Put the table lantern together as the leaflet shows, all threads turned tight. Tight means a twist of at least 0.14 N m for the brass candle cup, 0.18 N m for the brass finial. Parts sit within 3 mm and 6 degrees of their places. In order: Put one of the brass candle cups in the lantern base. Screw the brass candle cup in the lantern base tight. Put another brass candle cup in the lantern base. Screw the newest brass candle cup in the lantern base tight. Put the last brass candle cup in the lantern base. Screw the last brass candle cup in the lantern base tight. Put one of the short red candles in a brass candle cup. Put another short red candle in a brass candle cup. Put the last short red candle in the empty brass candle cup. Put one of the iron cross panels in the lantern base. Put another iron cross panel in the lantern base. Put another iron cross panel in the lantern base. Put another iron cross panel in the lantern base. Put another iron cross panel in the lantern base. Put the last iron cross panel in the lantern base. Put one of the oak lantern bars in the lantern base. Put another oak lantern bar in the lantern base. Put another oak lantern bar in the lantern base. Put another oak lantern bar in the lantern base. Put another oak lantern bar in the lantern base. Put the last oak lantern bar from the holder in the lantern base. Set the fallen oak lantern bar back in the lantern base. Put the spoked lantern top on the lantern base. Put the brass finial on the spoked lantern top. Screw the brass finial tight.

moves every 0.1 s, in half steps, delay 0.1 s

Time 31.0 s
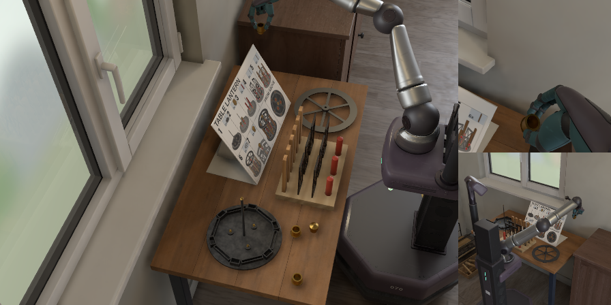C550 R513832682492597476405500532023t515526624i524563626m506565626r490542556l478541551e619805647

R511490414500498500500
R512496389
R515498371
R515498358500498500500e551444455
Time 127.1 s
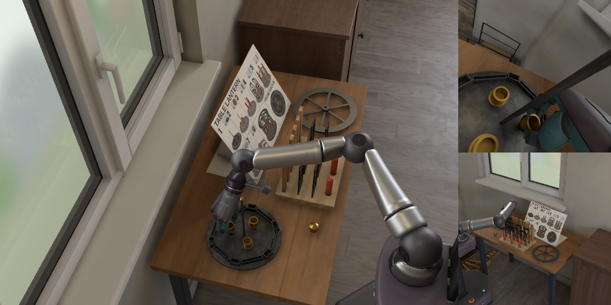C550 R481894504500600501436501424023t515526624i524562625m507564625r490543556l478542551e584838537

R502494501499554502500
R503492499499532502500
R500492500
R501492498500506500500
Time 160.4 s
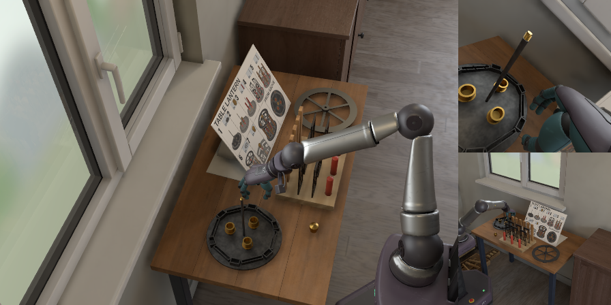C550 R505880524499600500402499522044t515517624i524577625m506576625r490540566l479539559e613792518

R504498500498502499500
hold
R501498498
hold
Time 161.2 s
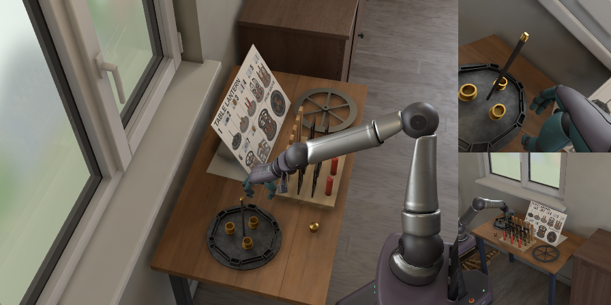C550 R507877523500600499403500525044t515517624i524577625m506576625r490540566l479539559e614788515

R503474499e500474500
R503488499e500488500
Re500498500
hold
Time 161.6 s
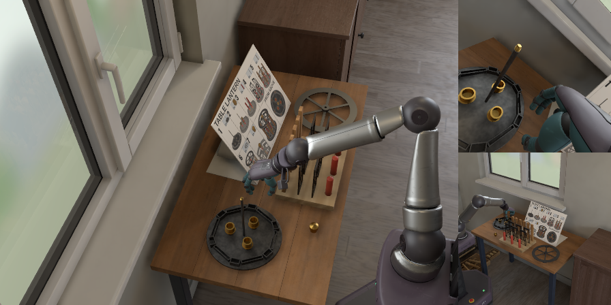C550 R507873523500600499403500525044t515517624i524577625m506576625r490540566l479539559e614783515

hold
B498502500
B492511499
B483524497
R503496493502500501500 B476535495
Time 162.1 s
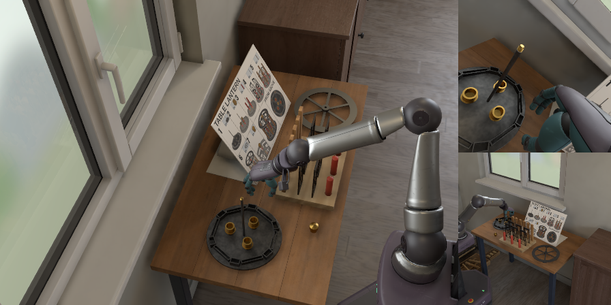C550 R508873521500600499403500526044t515517624i524577625m506576625r490540566l479539559e615783514

B474538495
B478532496
B487520498
hold
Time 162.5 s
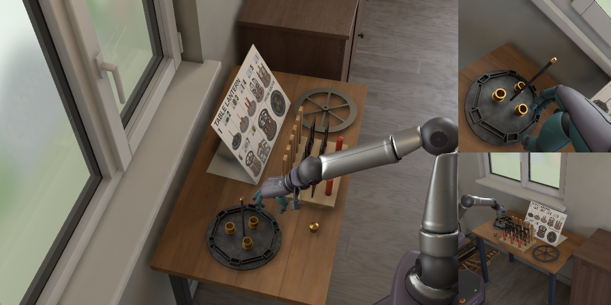C550 R515873504500600500404500527044t515517624i524577625m506576625r490540566l479539559e622782497

hold
hold
hold
hold
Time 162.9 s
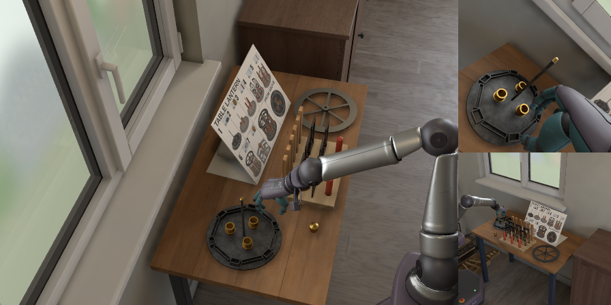C550 R515873505500600500404500527044t515517624i524577625m506576625r490540566l479539559e622782495

hold
hold
R509488504500506500500
R521472512500516500500
R550442532500538500500
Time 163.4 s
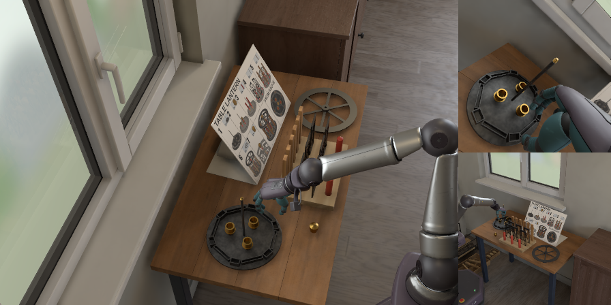C550 R515873505500600500404500527044t515517624i524577625m506576625r490540566l479539559e622782494

R577416551500560500500
R599402565500576500500
R610404572500584500500e531434356
R615428576500588500500e512450368
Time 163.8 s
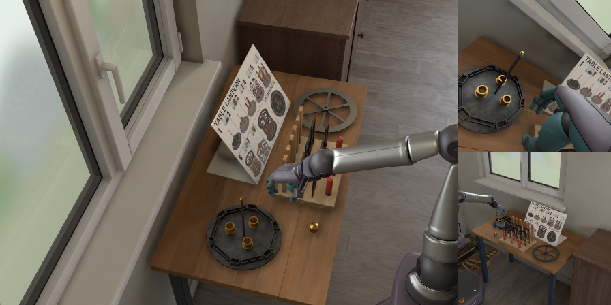C550 R527860513499600500417500555044t515517624i524577625m506576625r490540566l479539559e629771478

R616454576500590500500e492464390
R618480579501590498500
R616494578501588498500
R605510572501580498500
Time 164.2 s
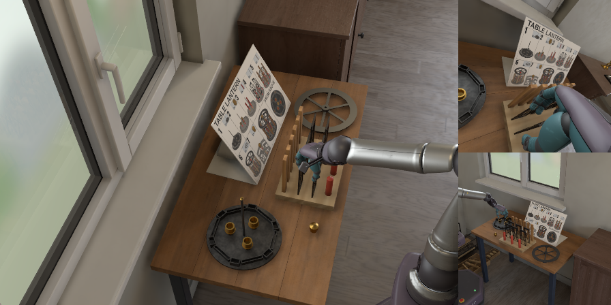C550 R547851526499600500457500590044t515517624i524577625m506576625r490540566l479539559e629764457

R590526562500570500500
R561556542500548500500
R534582524501528498500e495518564
R512600509e491522574
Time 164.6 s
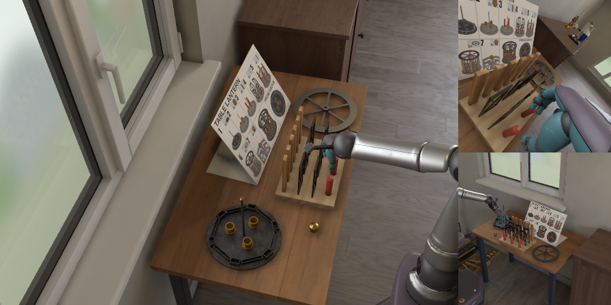C550 R563855537499600500499500600044t515517624i524577625m506576625r490540566l479539559e627764458

R504602501e488524572
R501582498500500500500e487520557
R501556498
R501528498
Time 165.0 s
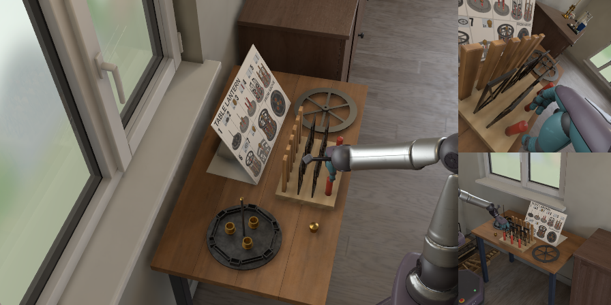C550 R564872538500600500504500600044t515517624i524577625m506576625r490540566l479539559e625768470

hold
hold
hold
R502504501t500505501i500496501m500495500
R504510501
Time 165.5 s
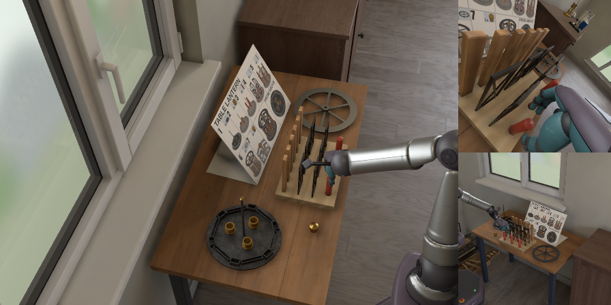C550 R564875538500600500504500600044t515517624i524577625m506576625r490540566l479539559e624769473

R504520501i500495500m500495500
R502526501t500505500i500493500m500495500
R502526501t500506500i500493500m500495500
R501520498t500506500i500494500m500495500
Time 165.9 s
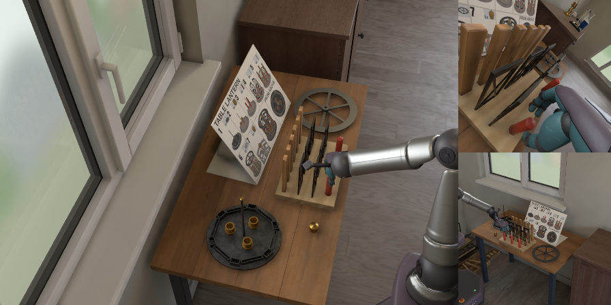C550 R565878539500600500504500600032t515523625i524570626m506570626r490540566l479539559e624769475

R503512499t500506500i500493500m500495500
Rt500506500i500493500m500495500
Rt500506500i500493500m500494500
Rt500501499i500498499m500494499
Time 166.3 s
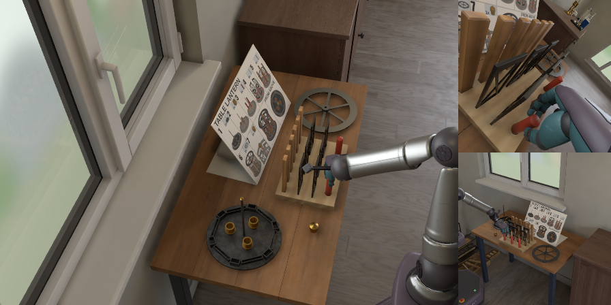C550 R565881539500600500504500600018t515530625i524562626m506563626r490540566l479539559e623770477

Rt501505498i499496498m500499499
Rt501512497i499495498m500498498r500500499l500500499
Rt501515496i499494498m500497498r500500497l501500497
Rm500495498
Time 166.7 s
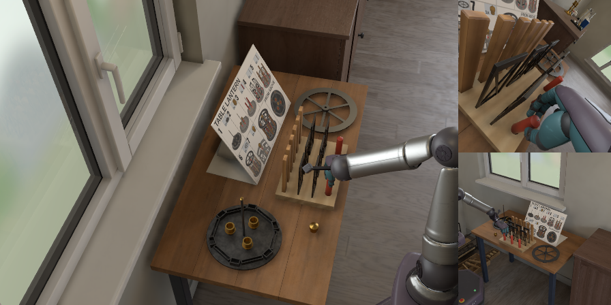C550 R565881539500600500504500600015t515530625i524560625m506561625r490540566l478539559e623770477

R500492500i498493498r500500497l501501497
R500482500t502512497r499500497
R500458500l500500498
R501434498i499492498r500500497l500500498
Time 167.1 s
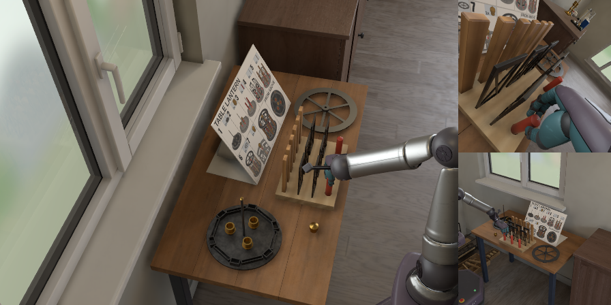C550 R564880539500600500504500600014t514532625i524560626m507562625r490540562l479540555e623770476

R497410492500502500500e516476440
R488398481500506500500r500501497l500501498e513476432
R468402454500514500500e501478434
R449414425500520500500e487482444
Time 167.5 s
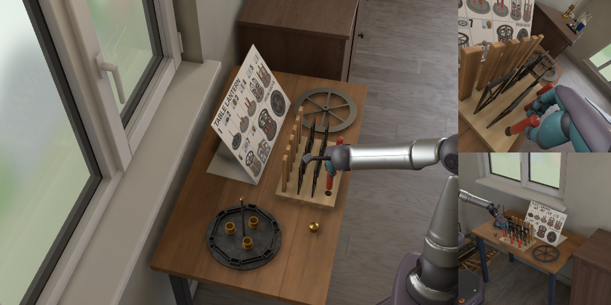C550 R564867538500600500505500600014t515531625i525560626m507562625r490541559l479540553e625766467

R428440402500526500500t502514496m499494498r500501498l500501499e474492473
R418464394500530500500t502516495i498492497m499493497e464502505
R409486395498532499500i498491497r500501499l500501499e451514539
R405496402498534499500r499501499e435524559
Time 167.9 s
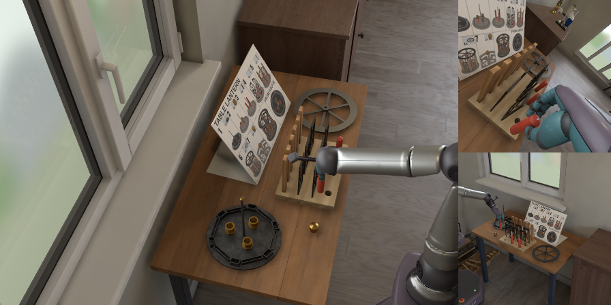C550 R553855523500600501519500598014t515532625i525560626m506561625r490542557l478542552e622764460

R399500410498534499500e416532569
R394500419500534500500e400540567
R388500428500532500500e386550559
R384502434500532500500e373560546
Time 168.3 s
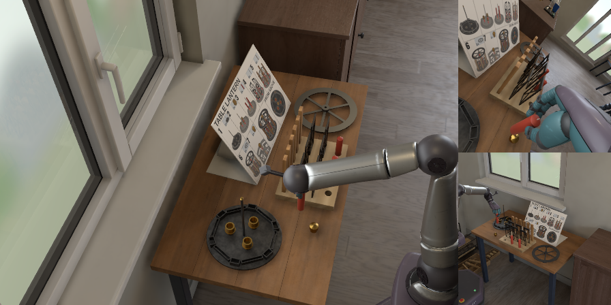C550 R535854507500600500539500592014t515532625i525560626m506561625r489543556l478542551e608769471

R378512443500532500500e361572533
R374526450500532500500e354584519
R375556457500532500500e352596508
R383576464500530500500e361598490
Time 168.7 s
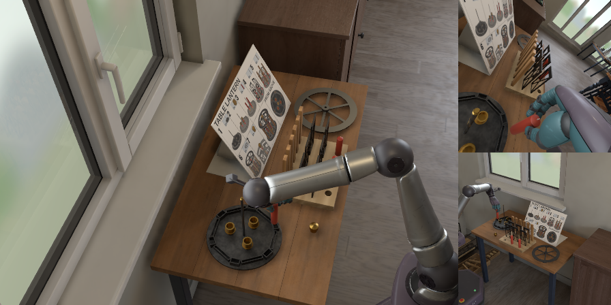C550 R514856496500600500557500582014t515532625i525560626m506561625r489543556l478542551e585781477

R413574476500522500500e394576475
R446552484501514503500
R477524493
hold
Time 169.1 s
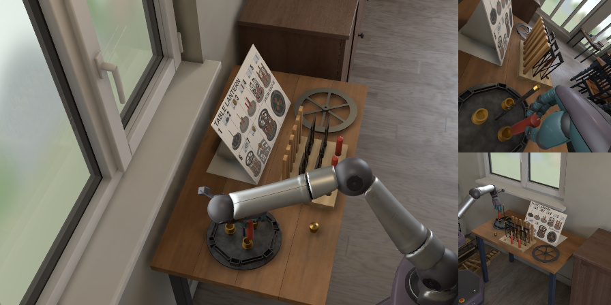C550 R497868491501600500568499573014t515532625i525560626m506561625r489543556l478542551e565795475

R499500502
hold
hold
R503502499
R501504498503500499500
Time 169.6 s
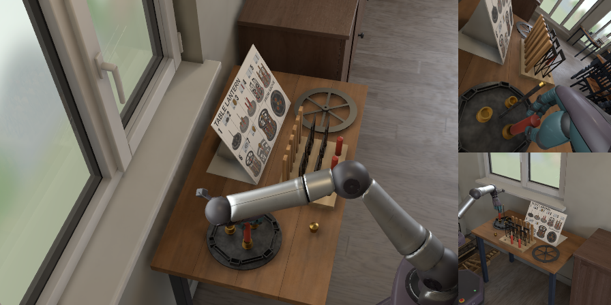C550 R495869491500600500569500572014t515532625i525560626m506561625r489543556l478542551e564796474

R499506497
R498506499503500499500
R500508500
R502508501
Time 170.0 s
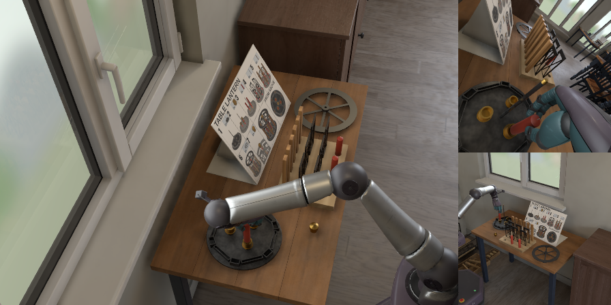C550 R495871490500600502569498572014t515532625i525560626m506561625r489543556l478542551e563797474

R503510499
R503510499
R502508501
R502504501
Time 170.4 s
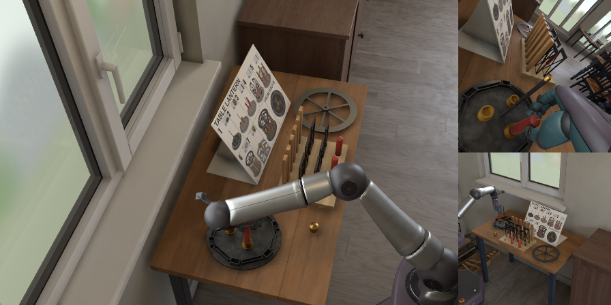C550 R495872490501600502569498572014t515532625i525560626m506561625r489543556l478542551e562797474

hold
hold
R502512501
R502524501
R502526501
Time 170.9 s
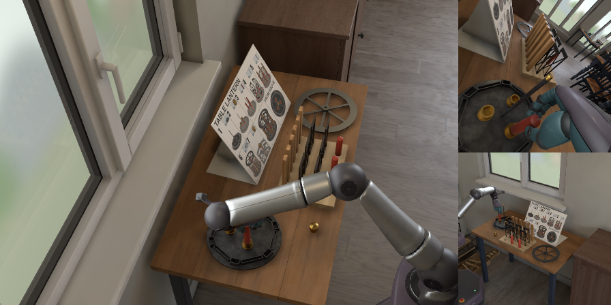C550 R495873490500600502569498572014t515532625i525560626m506561625r489543556l478542551e562798474

R503518499
hold
hold
hold
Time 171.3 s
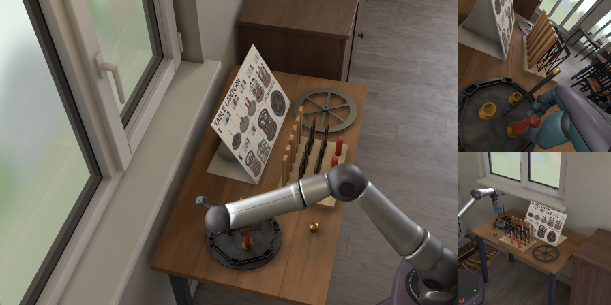C550 R495877490500600502569498572014t515532625i525560626m506561625r489543556l478542551e561799474

Rt501508498i499495499m500497499
Rt499500500i500499500m500499500
Rt500498500i500502500m500502500
Rt500496500i500504500m500504500
Rt501491500i501513500m500511500r500499502l500499501
R502500501t501487499i499515499m500514500r501497503l501498505
Rt500491499i499511499m500509500r500498506l500499503
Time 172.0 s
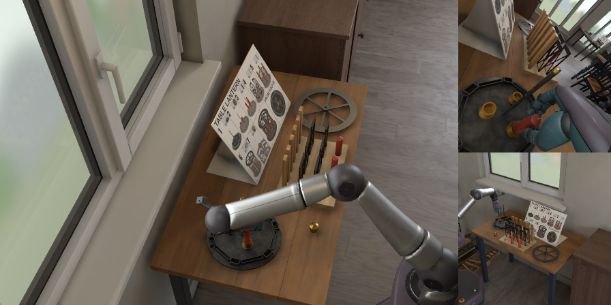C550 R495877490500600502569498572025t515526625i525565626m506567625r489542556l478542551e561799474

Rt500496500i499504500r500499504l501498505
Rl501499504
Rr500500502
R502492501r500500502
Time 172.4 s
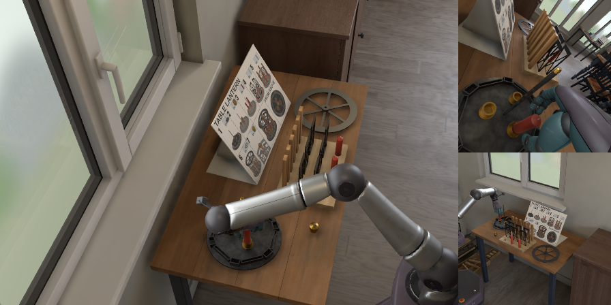C550 R495877490500600502569498572043t515518624i524576626m506576625r490540562l479539557e561799474

R502482501r500500502l500500502
R506462500500498500500r500500502
R515440501r500500502e520474497
R540432507500494500500e547452505
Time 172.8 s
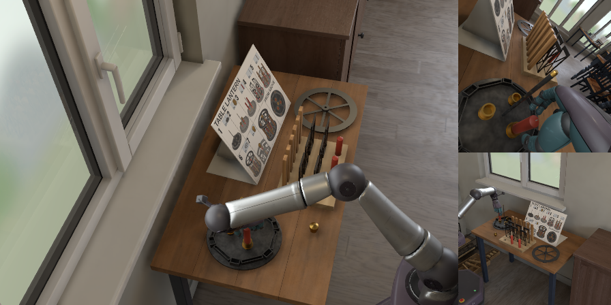C550 R495875490501600502569498573043t515518625i524576626m506576625r490540564l478539559e562798474

R582442514500486500500e583428512
R622462523500480500500e617410512
R649482529500474500500e640404502
R659492537498472499500e648408488
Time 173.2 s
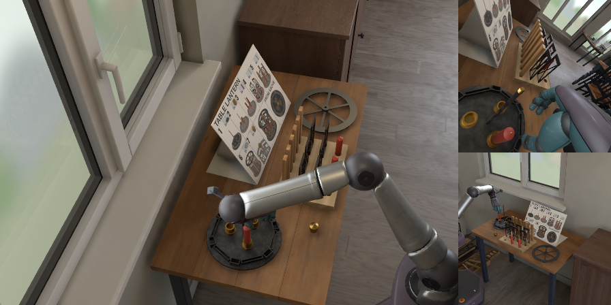C550 R507865492500600502563498577043t515518625i524576626m506576625r490540566l478539560e575786475

R658498545498470499500e646418470
R651500558498470499500e637430456
R638500570498470499500e622444444
R626500584499472497500e603458438
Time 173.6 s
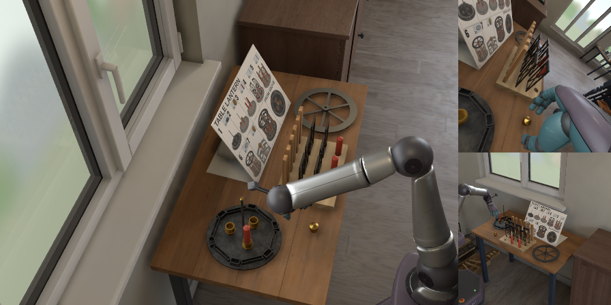C550 R534864500499600501549499587043t515518625i524576626m506576625r490540566l478539560e601771471

R613500596501472498500e582470441
R599500610500470500500e563482458
R587498625500470500500
R575498640500470500500
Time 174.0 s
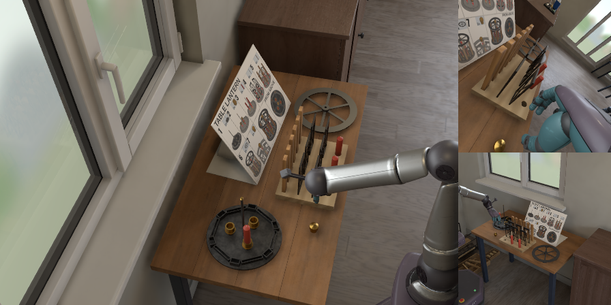C550 R554864516500600501532500595043t515518625i524576626m506576625r490540566l478539560e617765461

R565500651500470500500
R555514654500472500500e524522571
R545538652500474500500e523536598
R535556627500478500500e517544601
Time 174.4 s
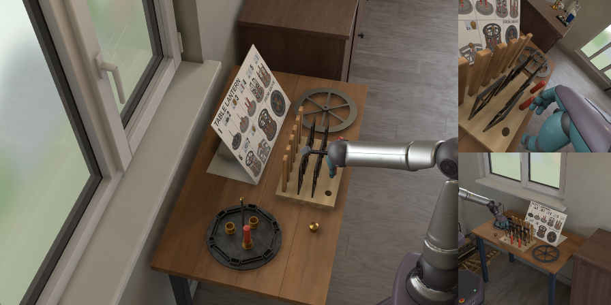C550 R566865542500600500514500599043t515518625i524576626m506576625r490540566l478539560e622766466

R522560588502484501500e508540580
R510544547
R502524518
hold
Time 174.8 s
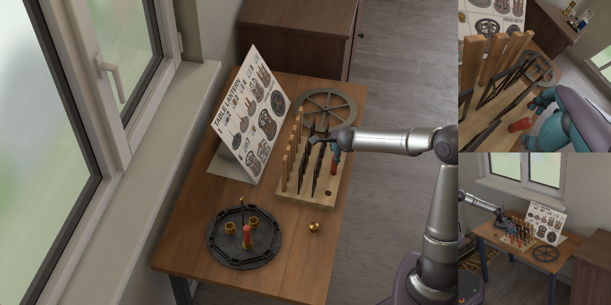C550 R571874559500600499504501600043t515518625i524576626m506576625r490540566l478539560e625772480

R500502500
hold
hold
R503504499t500506500i499493500m500495500
R503512497
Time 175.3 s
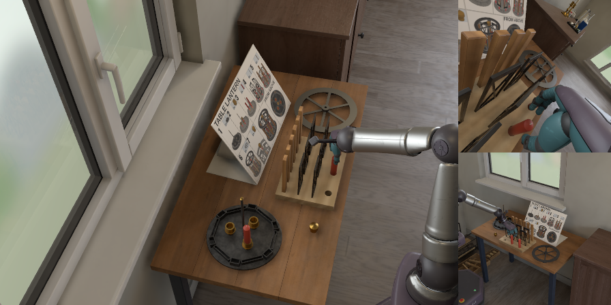C550 R571875560500600500504500600043t515518625i524576626m506576625r490540566l478539560e624773481

R503522497t500506500i500493500m500495500
R503526499t500505500i500493500m500495500
R501524498t500505500i500493500m500495500
R500520500t500505500i500493500m500495500
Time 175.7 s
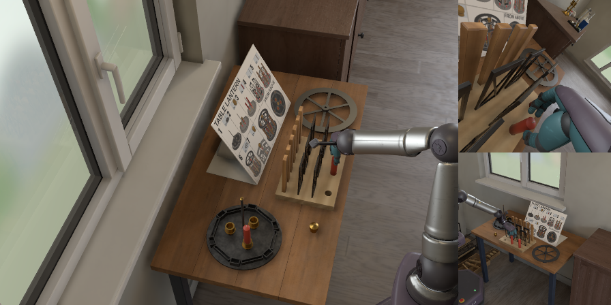C550 R571879560500600500504500600028t515525625i524567626m506569625r490540566l478539560e624774483

R501512498t500505500i500493500m500495500
Rt500505499i500493499m500495500
Rt500500499i500498499m500495500
Rm500495500
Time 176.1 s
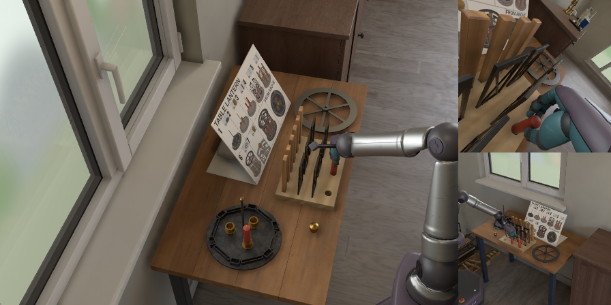C550 R571881560500600500504500600017t515529625i524559626m506563625r490540566l478539560e623774484

Rt500502500i499497500m501500500
Rt501509499i499495499m500499499l500500499
Rt501513497i499493498m500497498r500500497l501500497
hold
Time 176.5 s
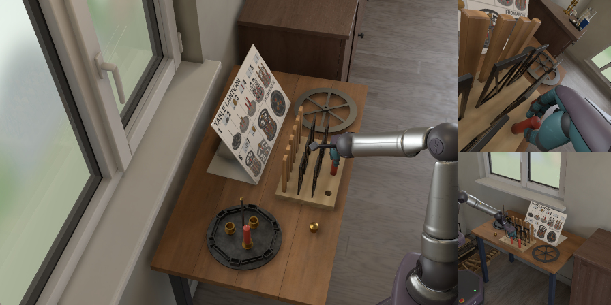C550 R571881560500600500504500600016t515529625i524558626m506561625r490540566l478539560e623774484

R500492500t501512497i499493498m500495498r500500497l501501497
R500482500r500500497l501500498
R501456498i498492498m500494498l500500498
R501430498t501512497r500500497l500500498
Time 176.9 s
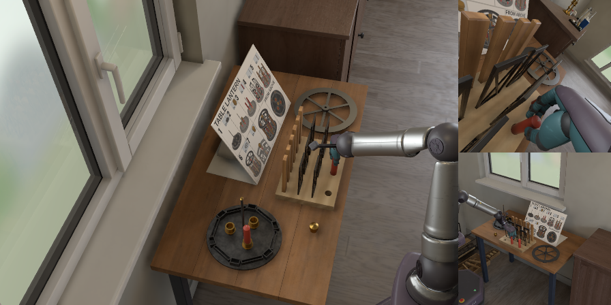C550 R571880560500600500504500600014t515530624i525558626m506561625r490540562l479540556e623774483

R501406498t502513497l500500498e524478460
R501394498r500501497l500501498
R503390499t502514496l500501498
R501386498i498492497l500501498
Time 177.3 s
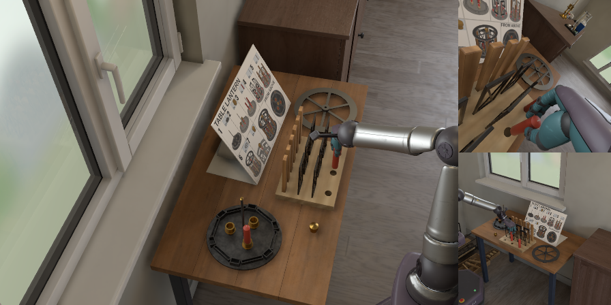C550 R571866560500600500504500600014t515530625i524557626m507561625r490540559l479540553e626770477

R501386498r500501499
R494386498498496499500t502514496m499494497l500501499e512488464
R477388493498484499500r500501499e512492475
R452390486500466500500e514496486
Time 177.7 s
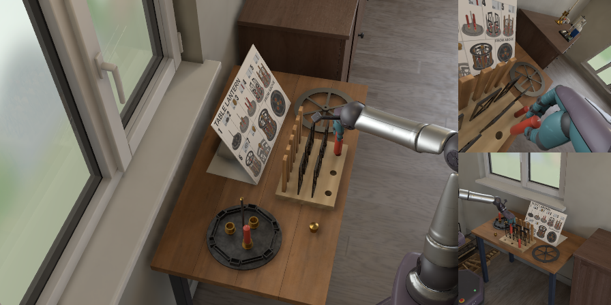C550 R571847560500600500503500600014t515530625i524557626m506561625r490541557l478541552e628767469

R417400475500442500500t502515496r499501499
R389414466500420500500i499491497r499502499
R370440459500406500500t502516495
R364464453499400502500e516538583
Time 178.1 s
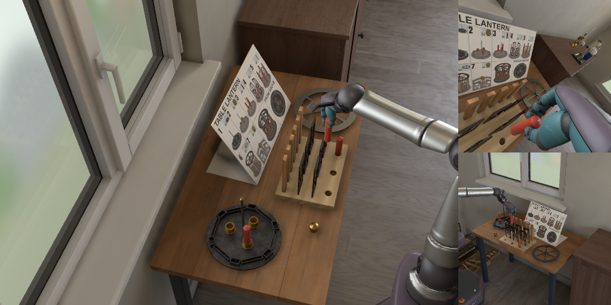C550 R559829557501600500474500596014t515530625i524557626m506560625r490542556l478542551e630767468

R364484448499398502500e508552603
R368498443499398502500e493566613
R372512438499398502500e474576614
R374530431499398502500e455586613
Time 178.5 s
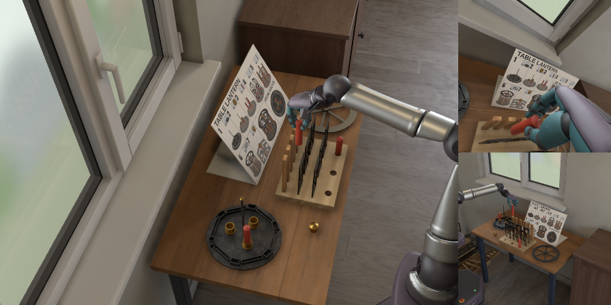C550 R535824548501600500423501564013t515531624i525557626m506561625r490543556l478542551e631775484

R380558422499398502500e440594608
R382584417499398502500e422604599
R387602410501398503500e405612586
R391608405501398503500e388616569
